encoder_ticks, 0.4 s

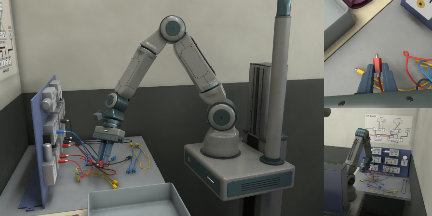R joints 29 26 15 123 50 26 -105, 534 -33 109, 34 36 -87, 71 -70 -1, 14. Torso joints 520. Base. Camera 648 1034 555, -30 -92 -23, -95 31 -1
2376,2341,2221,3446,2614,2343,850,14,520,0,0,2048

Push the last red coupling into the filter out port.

2132,2348,2086,3420,2702,2139,1228,0,520,0,0,2048
